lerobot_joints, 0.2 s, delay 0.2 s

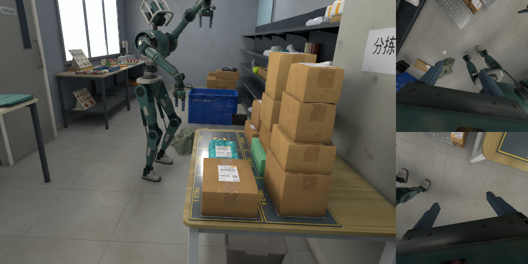R joints 83 62 -122 68 103 -53 -41, 454 -499 862, 0 1 -100, 69 -72 -1, 110. L joints 139 4 -112 50 139 -111 3, 458 47 1412, -2 2 -100, -68 -74 0, 84. Torso joints 499. Base. Camera 1109 -2122 1307, -29 90 -34, 95 31 3
{"right_j1.pos": 83.0, "right_j2.pos": 61.9, "right_j3.pos": -121.8, "right_j4.pos": 68.1, "right_j5.pos": 103.3, "right_j6.pos": -53.5, "right_j7.pos": -41.2, "right_grip.pos": 100, "left_j1.pos": 139.3, "left_j2.pos": 3.8, "left_j3.pos": -111.7, "left_j4.pos": 49.9, "left_j5.pos": 138.6, "left_j6.pos": -111.4, "left_j7.pos": 2.6, "left_grip.pos": 77, "t1.pos": 499.0, "forward.pos": 0.0, "left.pos": 0.0, "turn_left.pos": 0.0}

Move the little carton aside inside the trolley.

{"right_j1.pos": 83.1, "right_j2.pos": 62.2, "right_j3.pos": -121.8, "right_j4.pos": 68.5, "right_j5.pos": 103.1, "right_j6.pos": -53.4, "right_j7.pos": -41.1, "right_grip.pos": 100, "left_j1.pos": 139.5, "left_j2.pos": 3.9, "left_j3.pos": -111.6, "left_j4.pos": 50.3, "left_j5.pos": 138.8, "left_j6.pos": -111.4, "left_j7.pos": 3.0, "left_grip.pos": 77, "t1.pos": 499.0, "forward.pos": 88.4, "left.pos": 56.0, "turn_left.pos": 8.6}
